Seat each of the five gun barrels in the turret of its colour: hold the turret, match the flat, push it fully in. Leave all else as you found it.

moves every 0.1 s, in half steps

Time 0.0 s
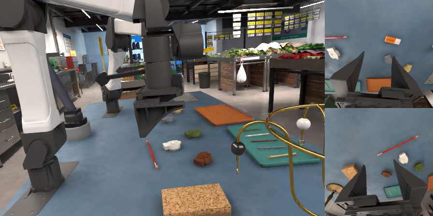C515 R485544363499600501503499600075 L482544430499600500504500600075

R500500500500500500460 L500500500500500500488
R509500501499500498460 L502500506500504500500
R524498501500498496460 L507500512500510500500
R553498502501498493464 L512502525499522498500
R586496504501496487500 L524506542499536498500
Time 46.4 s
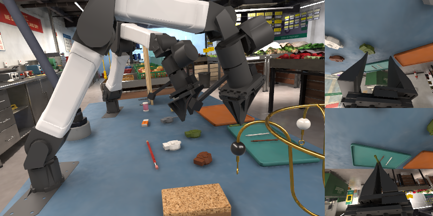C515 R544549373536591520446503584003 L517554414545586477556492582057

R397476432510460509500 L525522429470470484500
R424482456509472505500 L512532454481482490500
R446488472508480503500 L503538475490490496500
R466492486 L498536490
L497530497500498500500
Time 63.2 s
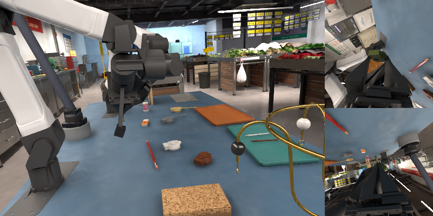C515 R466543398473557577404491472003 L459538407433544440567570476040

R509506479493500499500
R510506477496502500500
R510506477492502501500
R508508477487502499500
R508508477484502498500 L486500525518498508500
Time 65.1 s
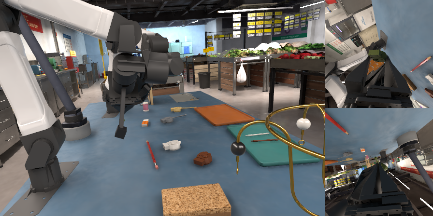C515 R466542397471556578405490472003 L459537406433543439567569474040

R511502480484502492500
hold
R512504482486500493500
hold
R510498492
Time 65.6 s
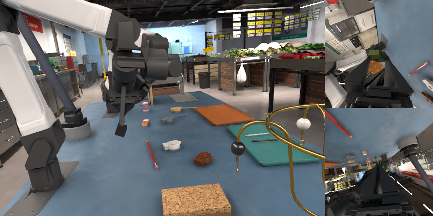C515 R467543395472561574404490472003 L458537409432544442565573479040

hold
hold
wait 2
R500502500503502501500
R495506504506502504500
R491508510510502509500
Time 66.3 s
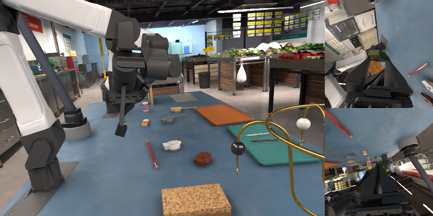C515 R467543395473560575404490473003 L457537409431544442565573479040

R487510512513502510500
R489510511513504510500
R493508509511504506500
R496506506
R499504503505500502500
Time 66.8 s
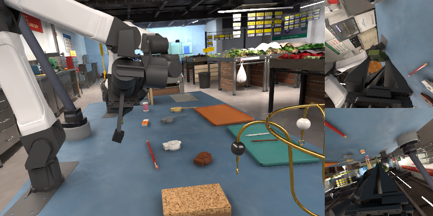C515 R465544397471554579404487474003 L457537409431544442565573479040

hold
hold
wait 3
R495498504
R492496507503500501500
R491494510
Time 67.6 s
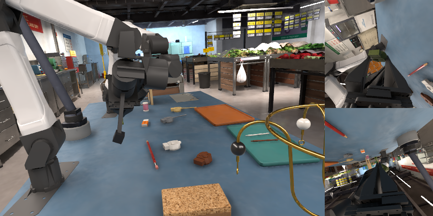C515 R465544397471553580405487473003 L457537409431544442565573479040

R490494513504500498500
R491492515
R492494512
hold
hold
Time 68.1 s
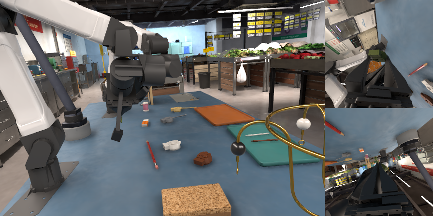C515 R464543399471553580404488473003 L457537409431544442565573479040

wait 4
R502500499500500500500
R504500494498498501500
R506502493
R508502493496498502500
hold
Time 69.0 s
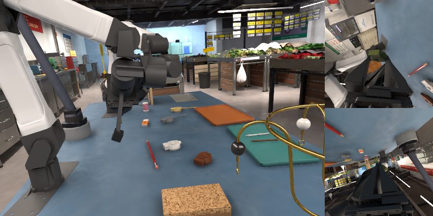C515 R464544398470553579405487472003 L457537409431544442565573479040

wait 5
R501498502502500499500
R496498506
R497498510504502498500
R497498510
hold
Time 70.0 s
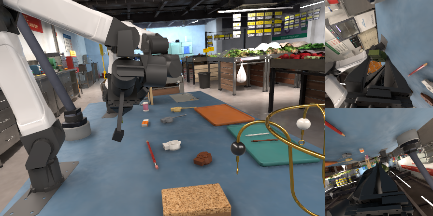C515 R464543399471553580405488473003 L457537409431544442565573479040

hold
hold
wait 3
R495486515512500502500 L508502493495500493500
R495472526519500503500 L520504475483502485500
R492456540530500505500 L533504459472502479500
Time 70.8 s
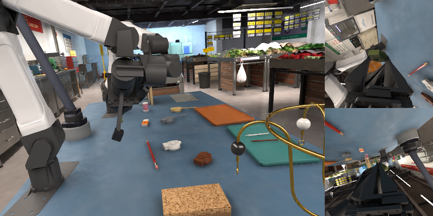C515 R464543400470552580405488473003 L458538409432544442566572478040

R490436554542500507500 L547506440462504470500
R487418568554500510500 L558508425454504461500
R482400578564498513500 L571506409444506454500
R479390582569498515500 L577506402440506449500
R477382587573498516500 L583504395435506447500
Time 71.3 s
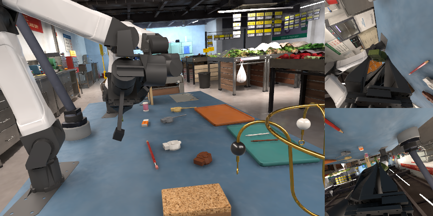C515 R464542401471549582404488473003 L459538408433545441567570476040

R476382585574498517500 L583504395435506447500
R477386583571498516500 L579504397
R478396578566498514500 L572504406442506452500
R481408570557498513500 L564504418448504458500
R482420561550498512500 L555504428454504462500
R485432554543498511500 L546504438461504468500
R488444544536500509500 L540504449468504474500
R488454535529500508500 L531504459475502480500
R492466527522500506500 L522502469481502484500
R493478516513500505500 L514500481487502490500
R496494502502500504500 L501496497497500499500
R499508487492500501500 L489494511507500506500
R500514483487500501500 L485492517510500509500
R499516481485500500500 L486494519510500509500
L485494517510500509500
R499516481
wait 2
R501514482489500500500
R503510481491500499500
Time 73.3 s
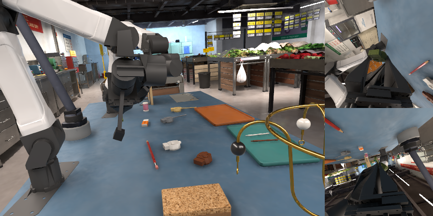C515 R465543400471551581404489473003 L458537408432544442566572477040

R505510481494500500500
R508508477
R511506478488500496500
R511504478483500494500
R511504480480500493500
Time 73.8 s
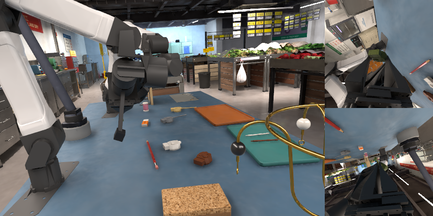C515 R465542399470550581405489472003 L458537408432543441566571476040

R510504481481500495500
hold
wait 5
R508506484490500496500
R508504484492500497500
R508506482495500498500
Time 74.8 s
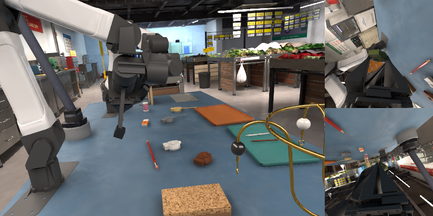C515 R465542399470553579405488472003 L458537408432543441566571476040

R507506480494500500500
R510504481489502500500
R510502483486502497500
R511502485485502495500
R511498489490502496500
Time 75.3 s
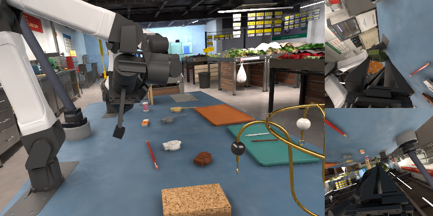C515 R465542397469556577405486473003 L457536409431543442564574478040

R508496493492502497500
hold
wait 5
R498500501503500501500
R491502504507500506500
R486502508511498511500
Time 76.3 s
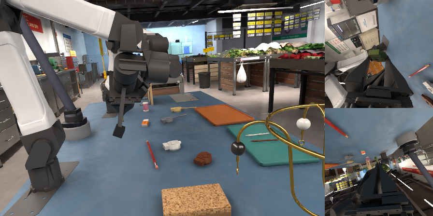C515 R466542397470557577405485473003 L456536410430543443563575479040

R482504509513500512500
R484506509513500512500
R487504505510500509500
hold
R494502502504500505500
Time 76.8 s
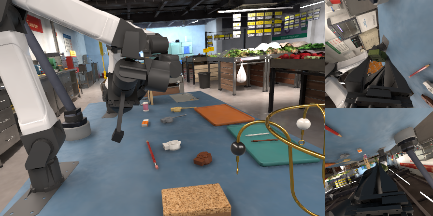C515 R464543398467550580406483471003 L456536410430543443563575479040

hold
hold
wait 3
R495498504503502501500
R494496507
R495494509504502498500
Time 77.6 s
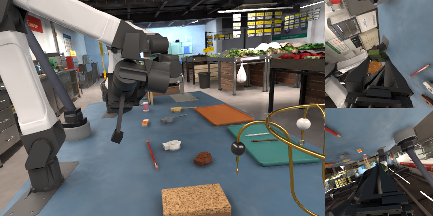C515 R463543399466549580406482471003 L456536410430543443563575479040

R496492512
R495492513503500497500
R494494511
hold
hold
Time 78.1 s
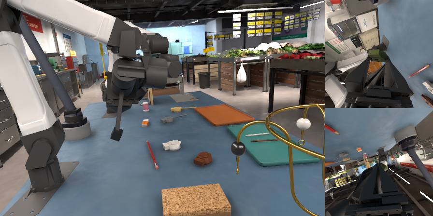C515 R463542400467549581405484471003 L456536410430543443563575479040

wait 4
R500498500
R505500496500498500500
R506502493498496501500
hold
hold
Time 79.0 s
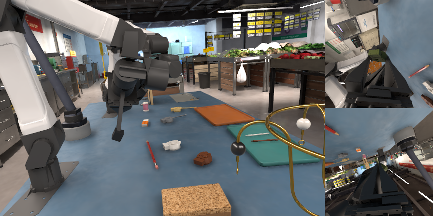C515 R463542399466549580406483470003 L456536410430543443563575479040

R506500498500500500500
hold
hold
R506498498
hold
R504498498
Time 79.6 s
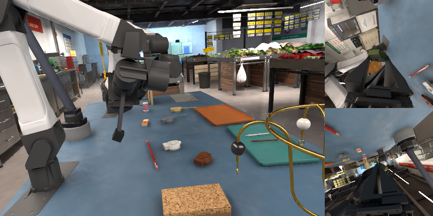C515 R463542399466549580406483470003 L456536410430543443563575479040

hold
hold
R499496503502500499500
R495494509504500498500
R493494509506502498500
R493494509506502498500
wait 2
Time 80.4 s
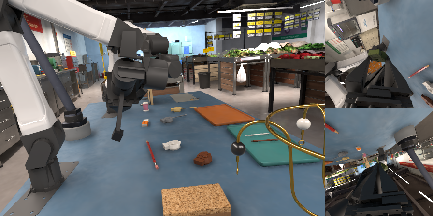C515 R463542400467548581406485470003 L456536410430543443563575479040

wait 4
R500498500500500500500
R504498494498498501500
R506500493496498502500
R506500493
R507500495498500501500
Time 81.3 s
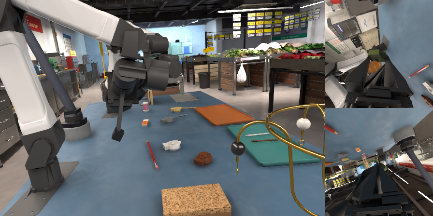C515 R463542399466549580406484470003 L456536410430543443563575479040

hold
R506500498
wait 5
R499496503502500499500
R494494507504500498500
R493494509506502498500
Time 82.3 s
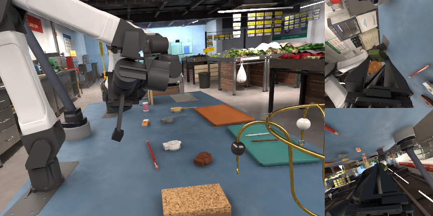C515 R463542400466548581406483470003 L456536410430543443563575479040

R495494509506502498500
R494496507
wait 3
R495498504
hold
hold
R499500498501500502500
R504500494498498501500
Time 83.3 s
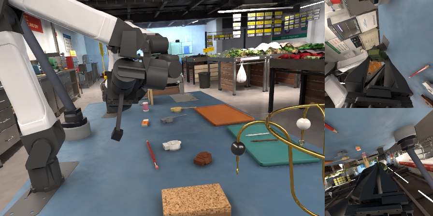C515 R463541400467547581406485470003 L456536410430543443563575479040

R506502493499496503500
R508504493
R509504494498498501500
R505500496
hold
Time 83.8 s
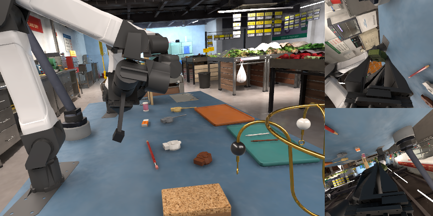C515 R463542399464547581407483469003 L456536410430543443563575480040

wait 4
R501496502502500499500
R496494506504502498500
R495494509
R495496509
R494498507504502498500
hold
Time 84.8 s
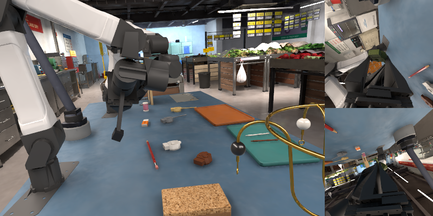C515 R463541400466547581406484470003 L456536410430543443563575479040

hold
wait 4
R502498499500500500500
R504500494498498501500
R506502493496498502500
R508502493
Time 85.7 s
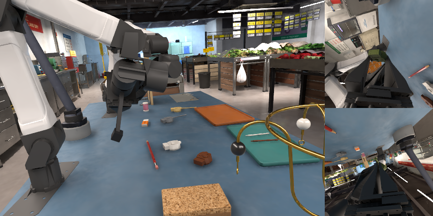C515 R462542400465547581406483469003 L456536410430543443563575479040

R509500494498498501500
hold
R504500498
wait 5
R499498503500500500500
R495496509502502499500
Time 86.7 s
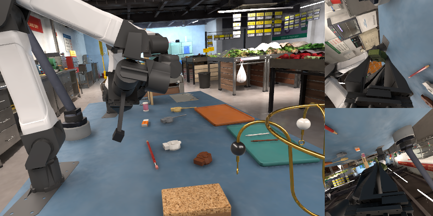C515 R463542399464547581407483468003 L456536410430543443563575480040

R496496510504502498500
R494496511506502498500
R494498507504502498500
hold
hold
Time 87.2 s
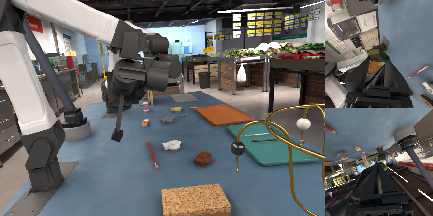C515 R463542400466547582406484470003 L456536410430543443562575480040

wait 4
R496486512509500501500 L507502491493500494500
R498476520517502504500 L517504478485502489500
R496460534526504507500 L529506465477502481500
R495444545536504509500 L540508449467504472500
R493428557546506512500 L552510436458504465500
R490412567555508514500 L563512422450504458500
R490402571561508516500 L569512414444506454500
R490396575565508517500 L573512408441506451500
R488394576566508519500 L574510407
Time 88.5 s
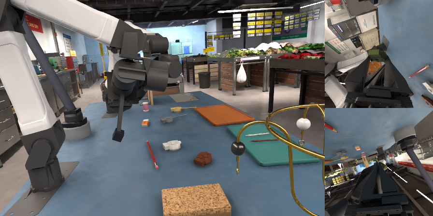C515 R463541401466545582406486469003 L457537410430543443564574478040

R489398574562510520500 L572510410
R491414562552508518500 L558508425452504461500
R493434551540506514500 L544508439462504470500
R494454537528506510500 L530504457473502481500
R494472522516504507500 L518502475483500490500
R497486508506502504500 L506498489492500497500
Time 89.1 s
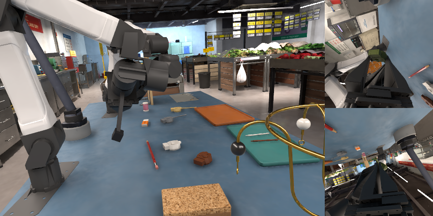C515 R463541401466546582406484469003 L456536410430543443563575479040

R498500496498500501500 L494494502502500504500
R501504491496500500500 L492492507504500505500
R501506491493500499500 L490492508505500507500
R500504496
hold
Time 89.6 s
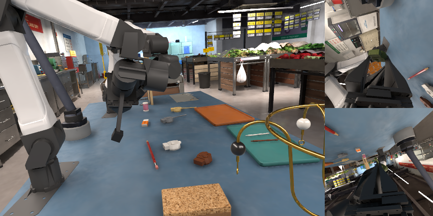C515 R463542399465549580406483470003 L455536411429543444561577481040

hold
R500498500502502499500
R498498501504504500500
R499498503506504500500
R500498504507506501500
R500500504
R500500504504504500500
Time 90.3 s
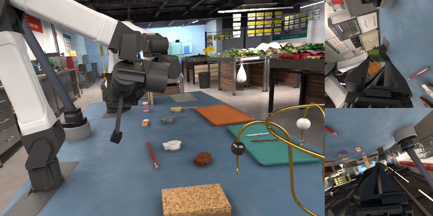C515 R463543400467547582406484471003 L455536411429543444561577481040

R499498503
hold
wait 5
R497496503
R496496506
R495496509504500498500
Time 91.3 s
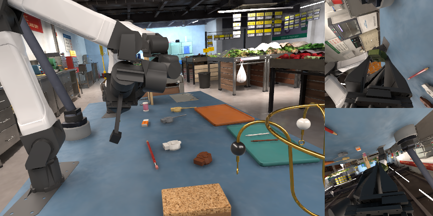C515 R462542400468546582405484472003 L455536411429543444561577481040

R494494511506500498500
R493494514
hold
hold
hold
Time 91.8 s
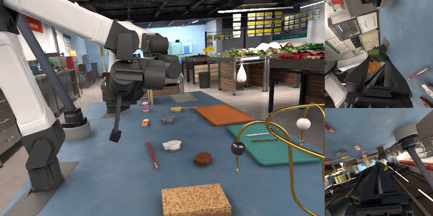C515 R462542402468546583405485471003 L455536411429543444561577481040

hold
hold
hold
R502500499501500502500
R505502496498500501500
R507502495496498502500
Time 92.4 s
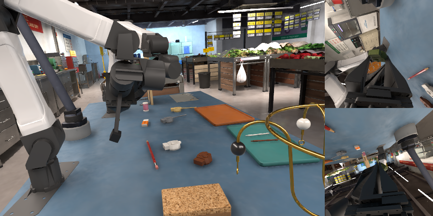C515 R462542401468546583405485472003 L455536411429543444561577481040

R509502494496498502500
hold
hold
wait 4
R499498503502500499500
R494498507504500498500
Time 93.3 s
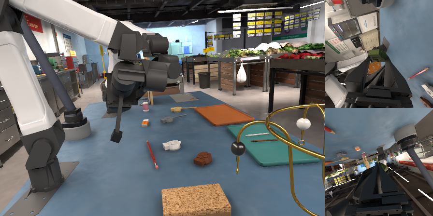C515 R462542401467546582406484471003 L455536411429543444561577481040

R493496509506502498500
hold
R494496507
hold
hold
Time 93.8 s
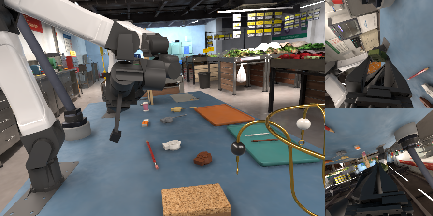C515 R462542402468545583405485471003 L455536411429543444561577482040

R497498503504500500500
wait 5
R496488512510500503500 L508500488491500495500
R495476519517500504500 L517504478485502489500
R496460532528502506500 L529508465475502482500
R494442543538502508500 L540512449468504474500
R491426551546504512500 L549514435460504466500
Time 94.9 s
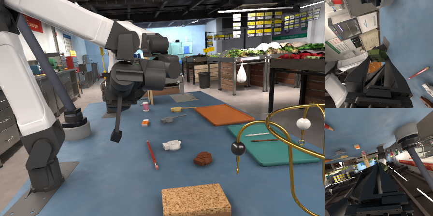C515 R462541402468544584405487471003 L455536411429543444562576480040

R487410559555504514500 L562518423452504461500
R486404562558504515500 L566520417448504458500
R485398564561504516500 L569518414447506455500
R483396565561504518500 L570518413
R484400562 L567518416
